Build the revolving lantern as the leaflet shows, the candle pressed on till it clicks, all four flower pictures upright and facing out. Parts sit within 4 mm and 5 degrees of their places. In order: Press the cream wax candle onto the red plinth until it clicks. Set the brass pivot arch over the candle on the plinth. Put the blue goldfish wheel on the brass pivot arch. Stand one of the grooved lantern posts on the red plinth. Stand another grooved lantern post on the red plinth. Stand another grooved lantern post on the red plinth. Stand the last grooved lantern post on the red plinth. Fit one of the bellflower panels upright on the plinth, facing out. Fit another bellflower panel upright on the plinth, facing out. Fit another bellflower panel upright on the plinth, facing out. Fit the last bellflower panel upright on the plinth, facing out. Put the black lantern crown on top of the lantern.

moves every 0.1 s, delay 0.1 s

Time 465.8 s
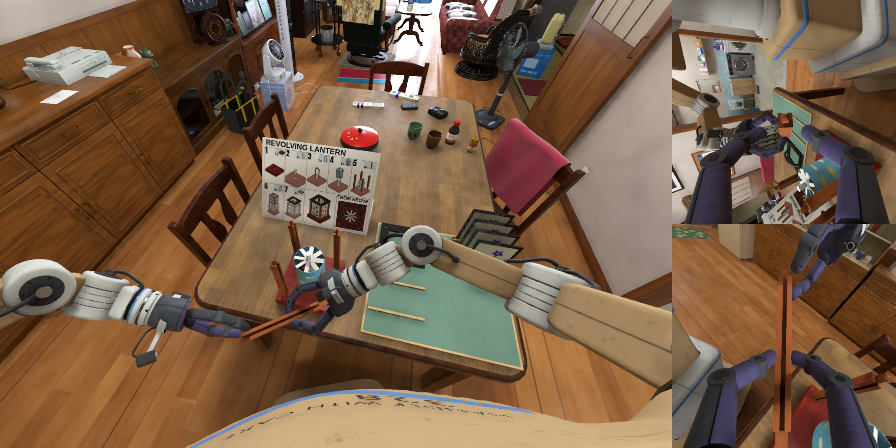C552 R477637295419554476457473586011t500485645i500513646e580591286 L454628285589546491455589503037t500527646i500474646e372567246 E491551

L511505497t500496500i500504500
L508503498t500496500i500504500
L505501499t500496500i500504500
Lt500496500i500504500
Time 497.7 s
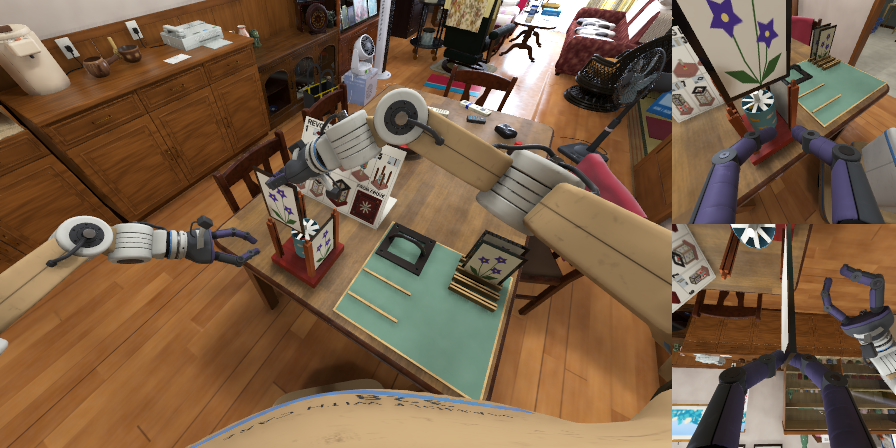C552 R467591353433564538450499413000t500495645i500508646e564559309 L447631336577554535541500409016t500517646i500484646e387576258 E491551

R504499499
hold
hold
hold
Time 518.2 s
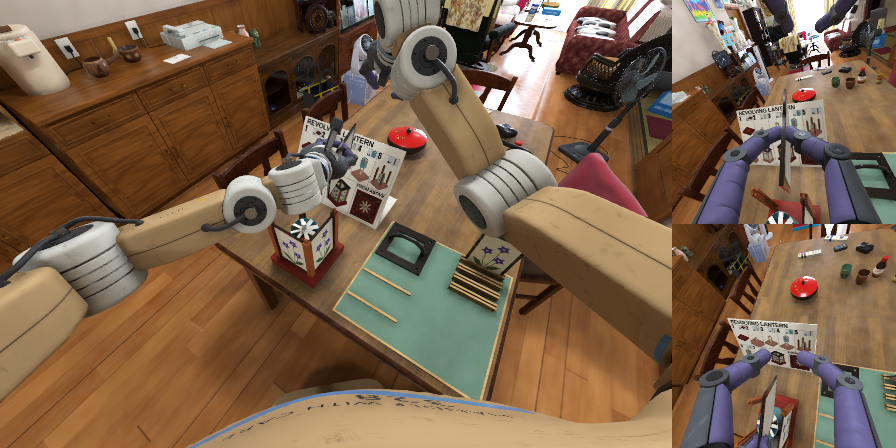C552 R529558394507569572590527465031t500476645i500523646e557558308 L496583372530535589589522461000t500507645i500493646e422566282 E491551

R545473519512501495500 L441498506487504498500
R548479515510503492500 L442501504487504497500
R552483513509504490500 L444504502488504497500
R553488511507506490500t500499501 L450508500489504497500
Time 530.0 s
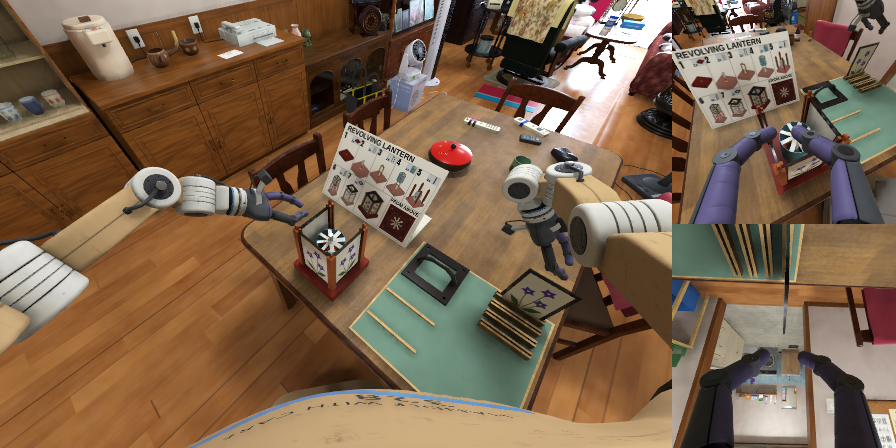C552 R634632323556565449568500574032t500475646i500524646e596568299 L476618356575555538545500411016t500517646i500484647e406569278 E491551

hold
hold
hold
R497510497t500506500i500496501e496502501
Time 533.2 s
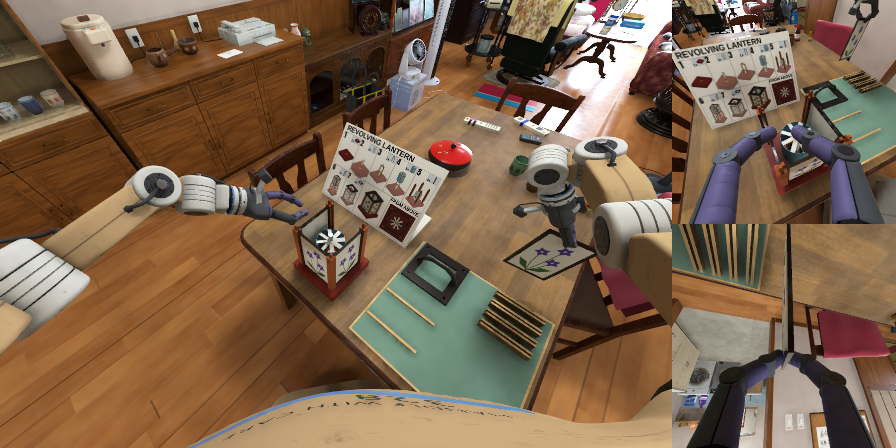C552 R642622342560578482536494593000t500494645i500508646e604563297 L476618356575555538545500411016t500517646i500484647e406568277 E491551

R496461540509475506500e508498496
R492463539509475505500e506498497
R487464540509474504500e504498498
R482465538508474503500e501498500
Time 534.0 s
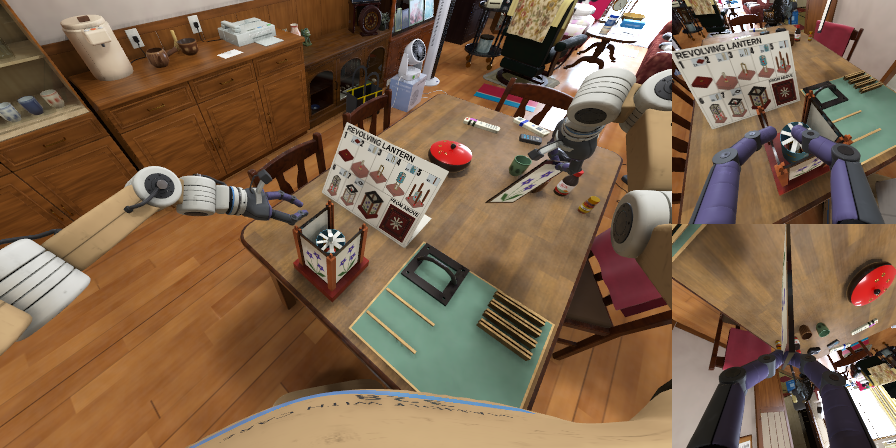C552 R630594378541582541465473590000t500494645i500508646e605561298 L476618356575555538545500411016t500517646i500484647e407569277 E491551

R458473526508474498500
R455475523508474498500
R453479518507475498500
R450481514507476497500
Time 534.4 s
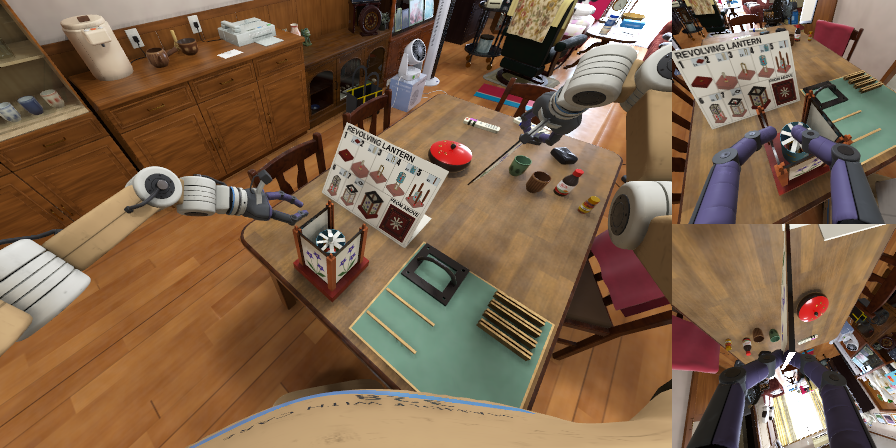C552 R612583390524575562434466567000t500494645i500508646e603559300 L476618356575555538545500411016t500517646i500484647e407569277 E491551

R446482511507476496500
R445484508506476495500
R444488503506476494500
R443490500506476494500
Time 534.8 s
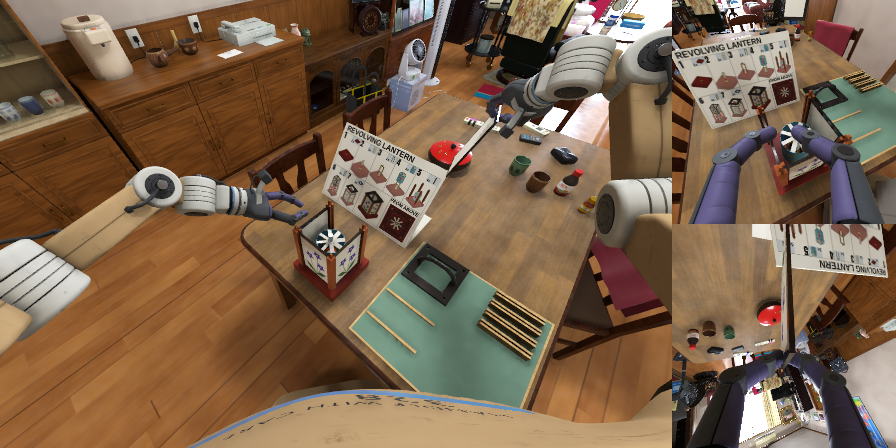C552 R590576396505568573413467537000t500494645i500508646e599561301 L476618356575555538545500411016t500517646i500484647e407569277 E491551

R443493496505476494500
R443494493505477494500
R443497489504477494500
R444498487504477494500
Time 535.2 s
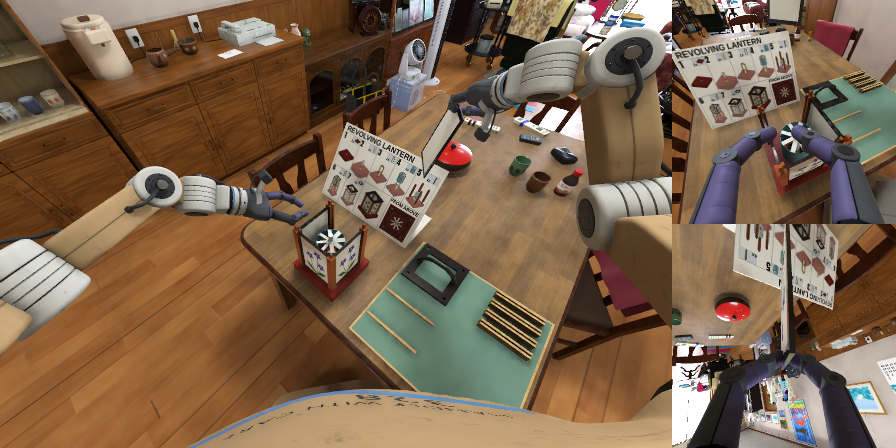C552 R565574394486562577403474503000t500494645i500508646e594563302 L476618356575555538545500411016t500517646i500484647e407569277 E491551

R444500484504477494500e492500503
R446502482503478494500e499495503
R448504479503478494500e501490504
R450507477502478494500e499493504
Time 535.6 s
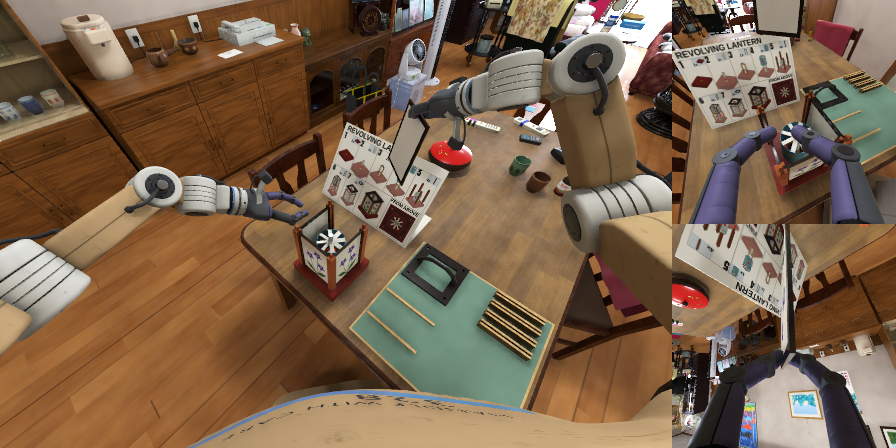C552 R541575388467561572406484470000t500494645i500508646e593562303 L476618356575555538545500411016t500517646i500484647e407569277 E491551

R451510476501477495500
R452512475501477496500
R454515474501478496500
R458517474501479496500
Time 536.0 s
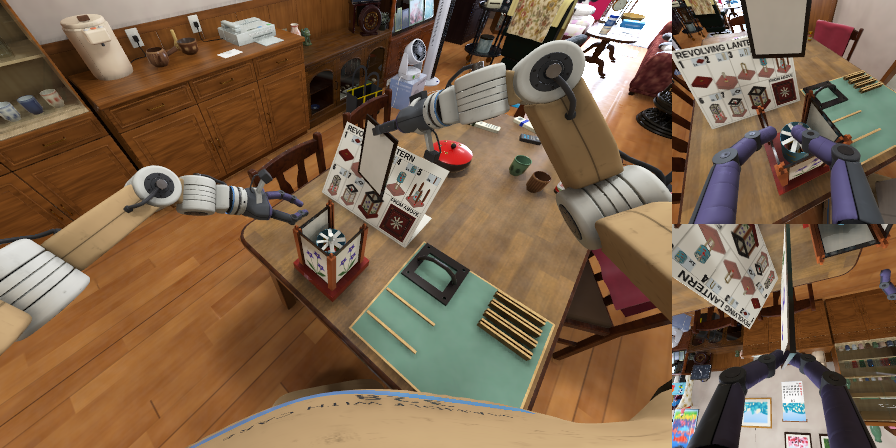C552 R520580378450562560420492441000t500494645i500508646e589563304 L476618356575555538545500411016t500517646i500484647e407568277 E491551

R467519478500483497500
R476518483500487498500
R487513490500493499500
R494509494500497500500
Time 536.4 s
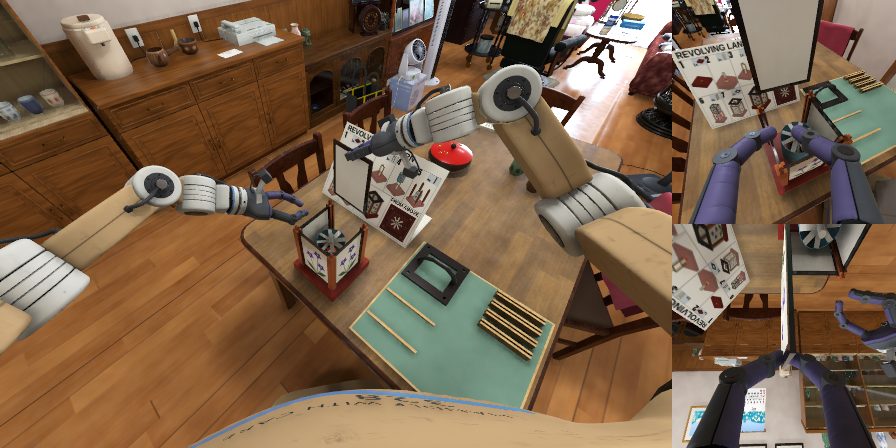C552 R507588369441564548434496425000t500494645i500508646e585566304 L476618356575555538545500411016t500517646i500484647e407568277 E491551

R499505497
hold
hold
hold
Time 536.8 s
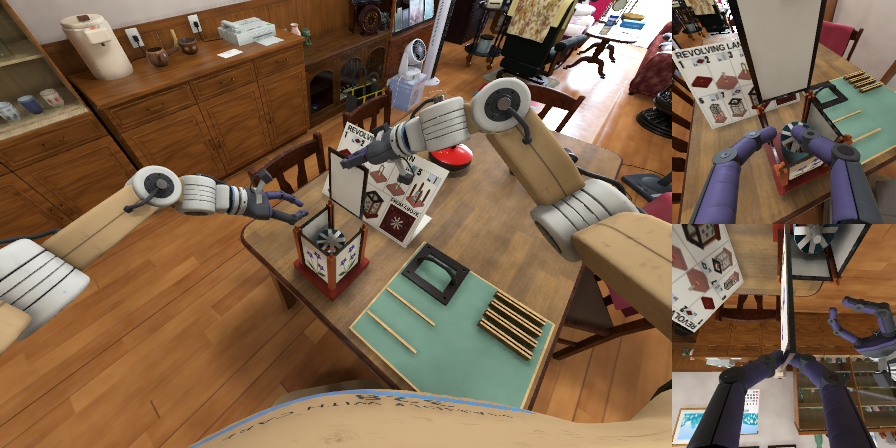C552 R507590369440564547435496424000t500494645i500508646e586567303 L476618356575555538545500411016t500517646i500484647e407568277 E491551

hold
hold
R501499500
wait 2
Rt500527483i500459469
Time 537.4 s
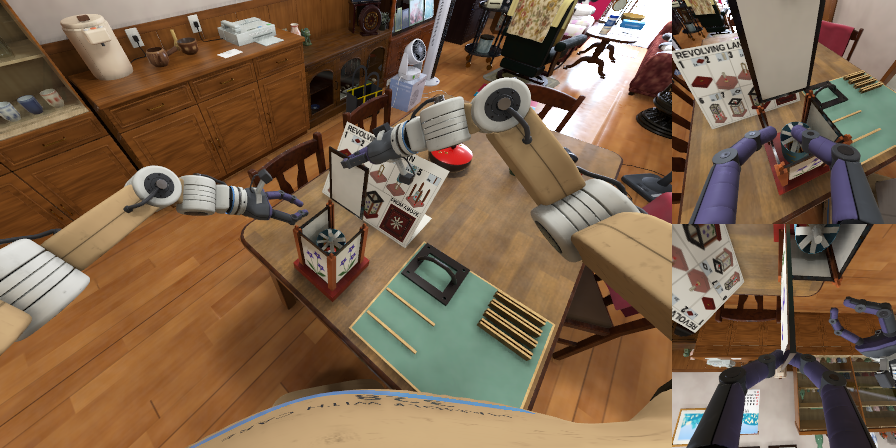C552 R507591369440564548435496424000t500494645i500508646e586567303 L476618356575555538545500411016t500517646i500484647e407568277 E491551

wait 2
R500500498
R501502497
R502504496
R501504497
R500504498
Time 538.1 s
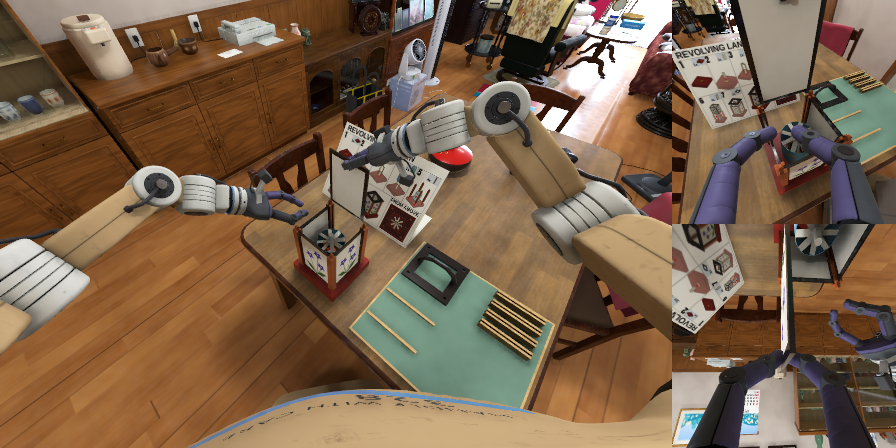C552 R507592369440565548435496424000t500494645i500508646e586568302 L476618356575555538545500411016t500517646i500484647e407568277 E491551

R500504498
R500504498
R500504499
R500504499
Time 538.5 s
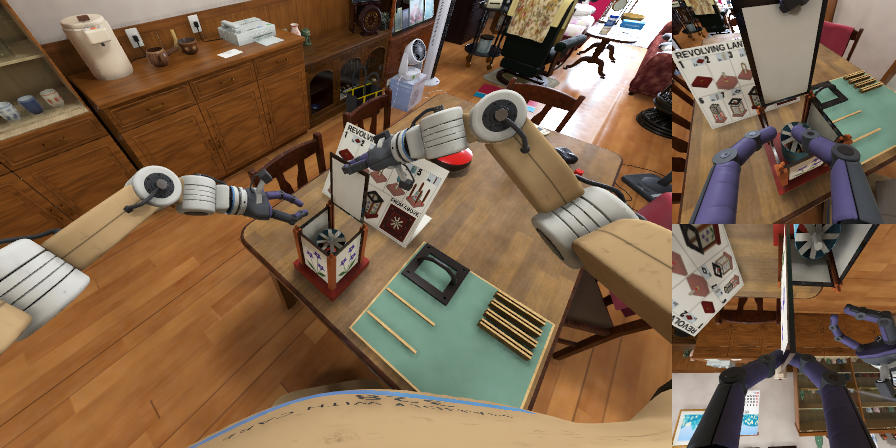C552 R507595369440565547435496424000t500494645i500508646e587570302 L476618356575555538545500411016t500517646i500484647e407568277 E491551

R500504498
R500504498
R500503498
R500502498
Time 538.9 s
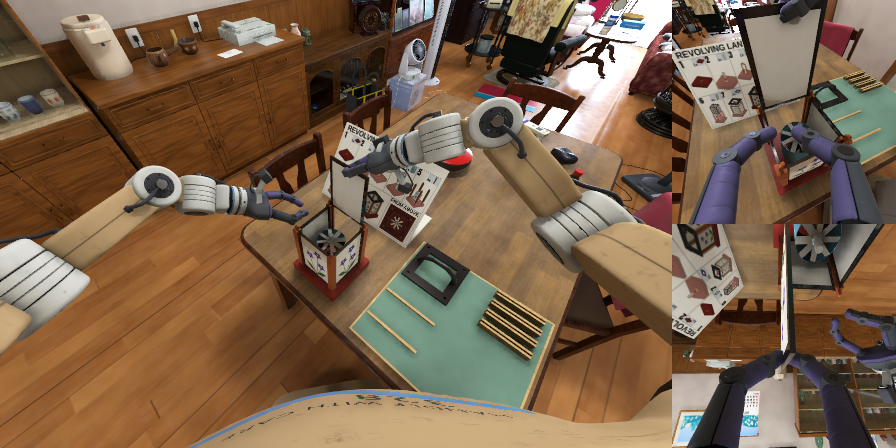C552 R507597369440565547435496424000t500494645i500508646e587571301 L476618356575555538545500411016t500517646i500484647e407568277 E491551

R500502499
R500502499
hold
hold
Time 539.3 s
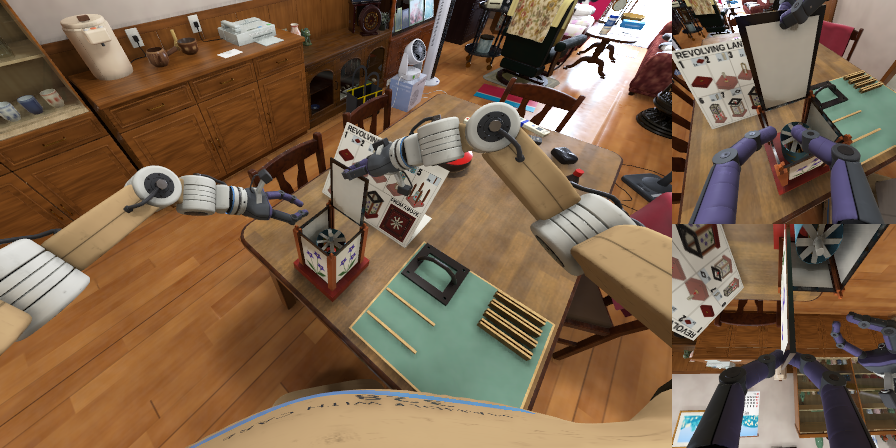C552 R508599369440565547435496424000t500494645i500508646e587572301 L476618356575555538545500411016t500517646i500484647e407568277 E491551

hold
R500503498
R500510498500499500500
R500519498
R500527498
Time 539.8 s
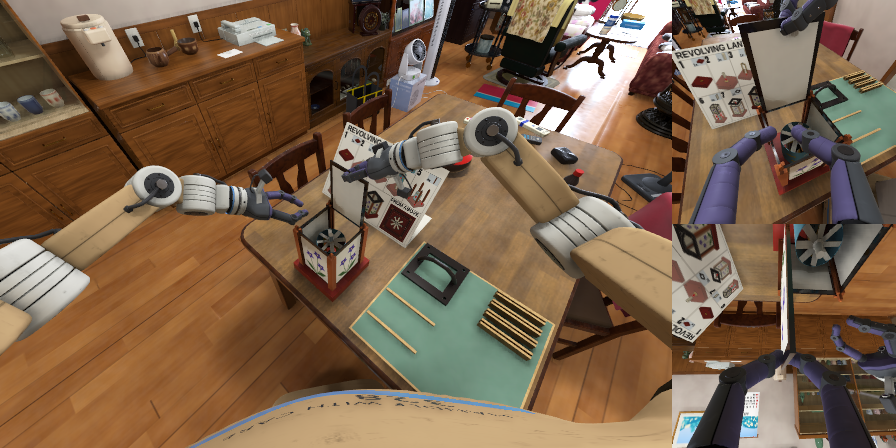C552 R507602369440565547436496423000t500494645i500508646e587574299 L476618356575555538545500411016t500517646i500484647e407568277 E491551

R500534498
R500537498
R499538498
R499537498
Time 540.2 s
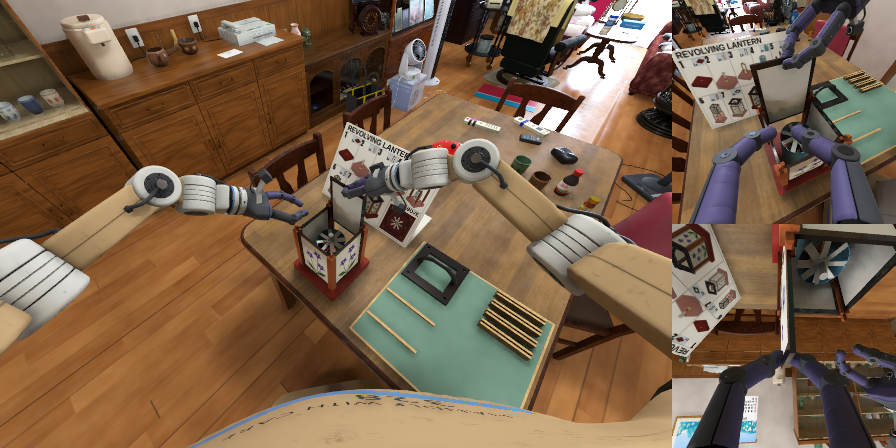C552 R507617369440565547436496423000t500494645i500508646e587580295 L476618356575555538545500411016t500517646i500484647e407568277 E491551

R500537498
R500536498
R500531498
R500526498
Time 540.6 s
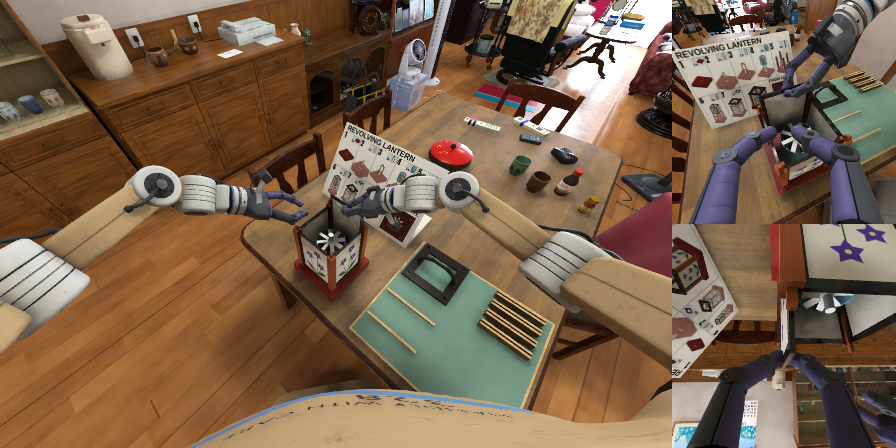C552 R507634369440565547436496423000t500494645i500508646e584584292 L476618356575555538545500411016t500517646i500484647e407568277 E491551

R500517498
R500510498
R500505498
R499503498
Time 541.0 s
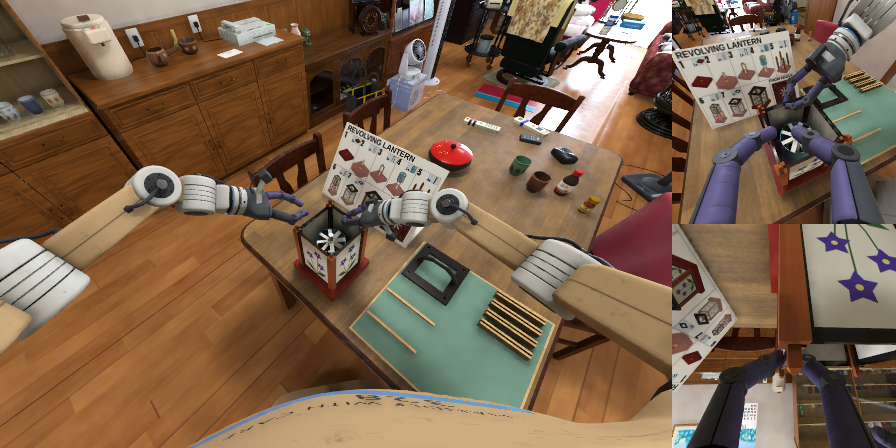C552 R507641369440565547436496423000t500494645i500508646e583586291 L476618356575555538545500411016t500517646i500484647e407568277 E491551

hold
hold
hold
R500499499t500521488i500467478 L499496495
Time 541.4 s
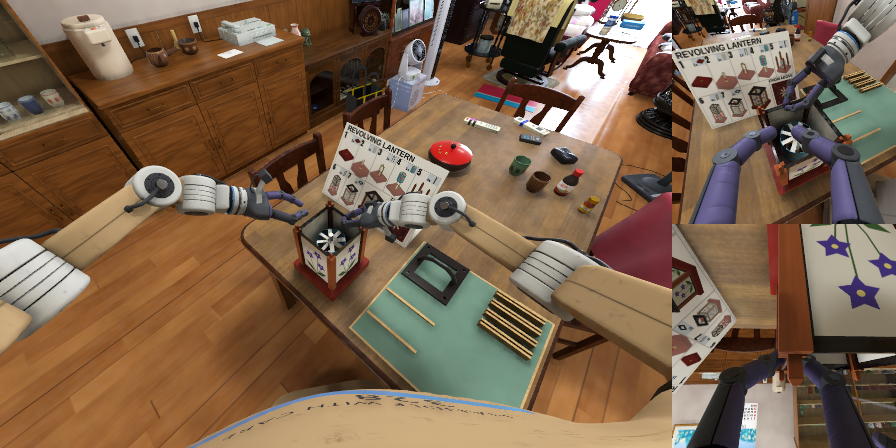C552 R507642369440564547436496423000t500494645i500508646e582586291 L476618356575555538545500411016t500517646i500484647e407568278 E491551

R501497498t500507497i500487495 L498493490
R503494497t500499500i500501500 L496490481499499500500
R505488495t500497500i500503500 L494487473
R512478493t500496499i500504499 L491485464499499500500
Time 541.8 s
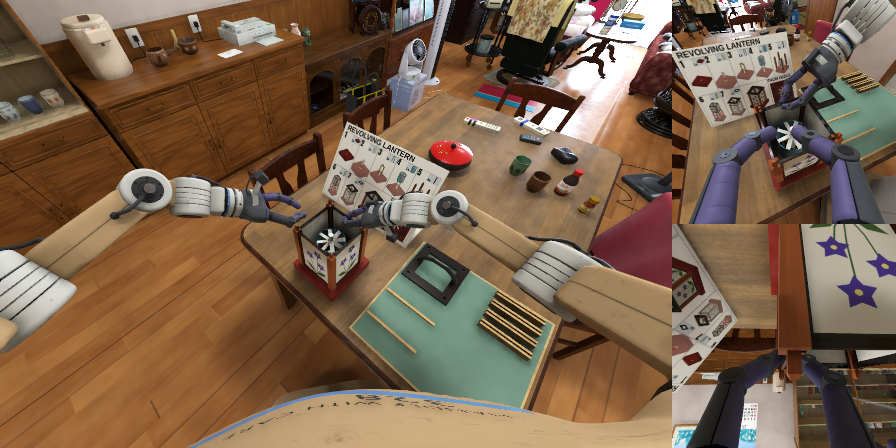C552 R508639368440564547436496423002t500492646i500510647e584586290 L475615349574555538546499411016t500517646i500484647e400572272 E491551

R520470492499500499500t500483500i500516499 L489486460499498500500
R529466491498500499500t500479500i500519499 L490490461500498501500
R536467492498501499500t500485500i500515500 L492494468501498501500
R543478492497501498500t500494500i500507500 L495497478
